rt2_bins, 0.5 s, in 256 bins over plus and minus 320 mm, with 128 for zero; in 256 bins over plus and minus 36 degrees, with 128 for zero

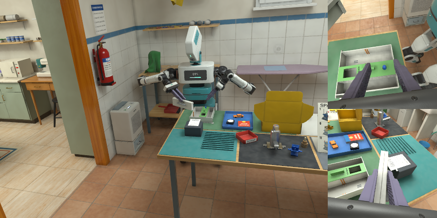R 548 -66 199, 45 68 -58, 83 -56 0, 23. L 383 127 154, -5 -64 -77, -100 8 -1, 58. Base. Camera 2432 240 907, -90 -22 -38, -20 97 -9

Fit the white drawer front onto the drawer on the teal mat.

0 131 173 115 129 128 212 255 128 128 128 128 128 128 140 128 128 128
